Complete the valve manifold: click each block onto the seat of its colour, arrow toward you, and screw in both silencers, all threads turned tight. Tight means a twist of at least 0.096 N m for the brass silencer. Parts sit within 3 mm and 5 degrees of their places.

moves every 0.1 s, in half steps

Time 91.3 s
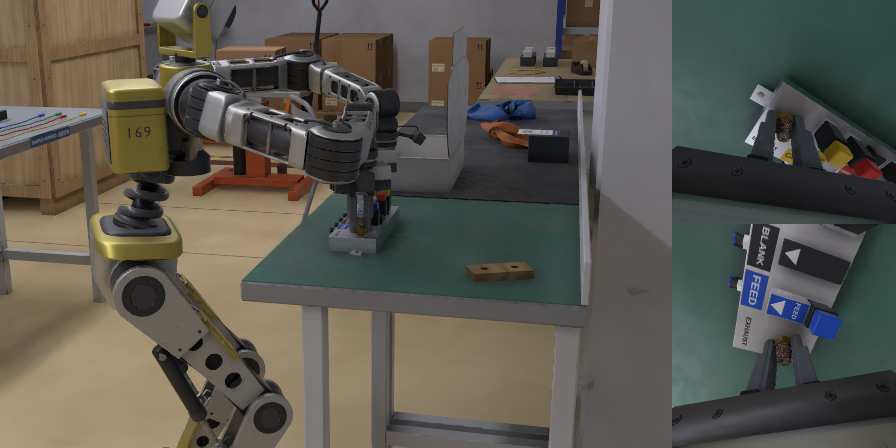C516 R509629685500600499596500527018e496576614 L522629735499600500510500400018e479563793

R498500499501614498500 L499500502500614500500
R498500499500614500500 L499500502500614500500
R498500499498614499500 L499500502500614500500
R498500499498614499500e502500501 L499500502500614500500
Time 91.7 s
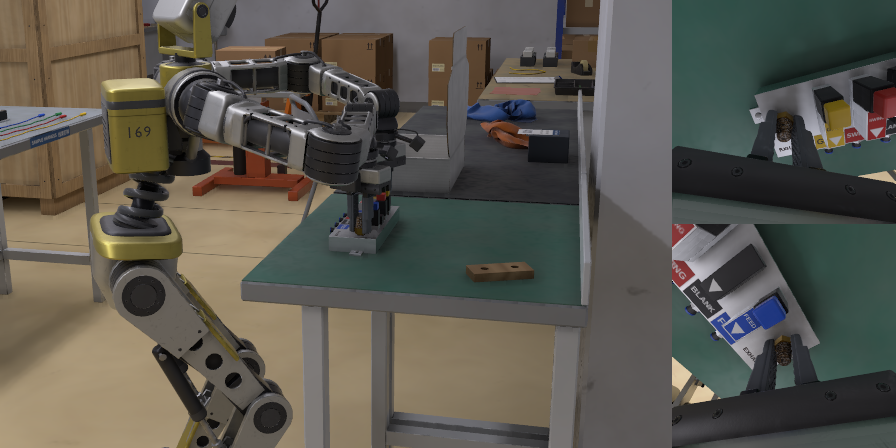C516 R509629685500600500578500438018e496577614 L522629735500600500425500434018e479564793

R498500499500614500500 L499500502500614500500
R498500499500614500500 L499500502500614500500
R498500499500614500500 L499500502499614502500
R498500499500614500500 L500500503499614502500
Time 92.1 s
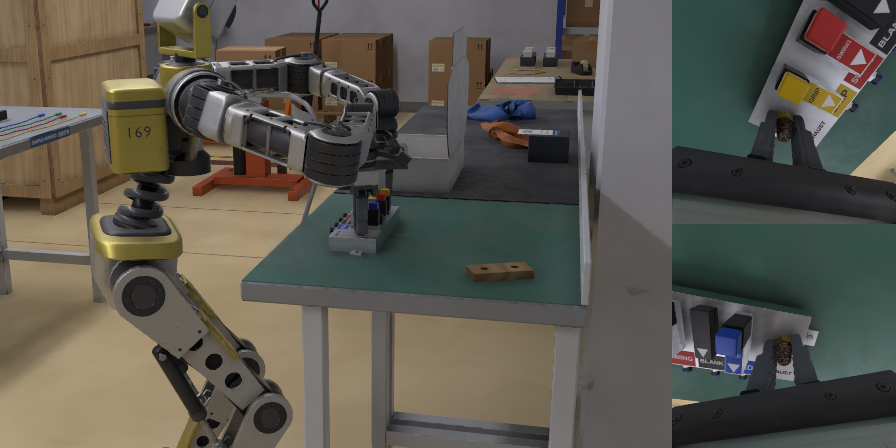C516 R509629685500600500506500400018e496577614 L522629735500600500401500511018e479565793

R498500499500614500500e500496500 L500500503500614500500
R497500500500614500500 L500500503500614500500
R497500500500614500500 L500500503500614500500
R497500500500610500500 L502500501500612500500
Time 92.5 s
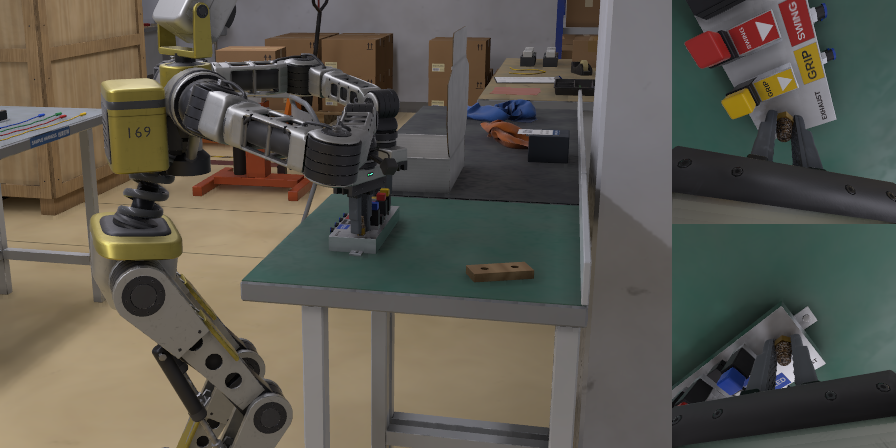C516 R509629685500600500430500429018e496577614 L522629735500600500442500581018e479566793

R497500500500576500500 L502500501500576500500
R499500502500532500500 L502500501500532500500
hold
hold
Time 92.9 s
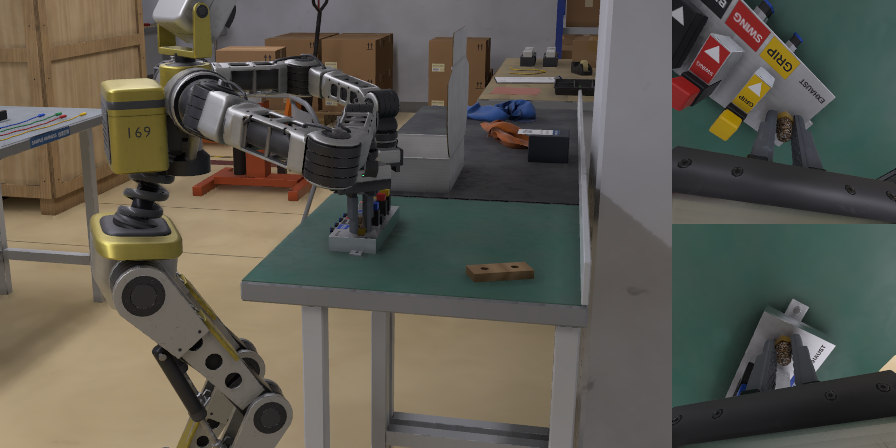C516 R509629685500600500410500457018e496578614 L522629735500600500473500596018e479566793

R499500502500500500511 L502500501500498500511
hold
hold
hold
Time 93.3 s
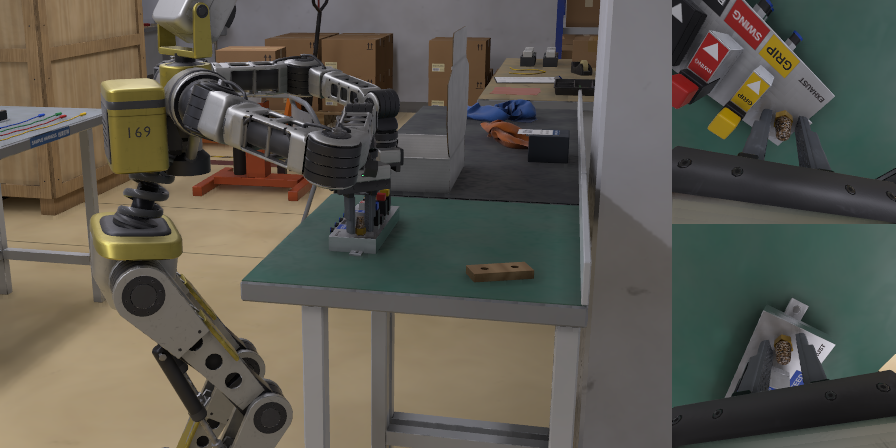C516 R509629685500600500410500457029e496578614 L522629736500600500473500596029e479566793

R500500500500496500500 L498500499500498500500
R500500500500462500500 L498500499500462500500
R500500500500418500500 L500500500500418500500
R501500498500392500500 L500500500500392500500e499492502
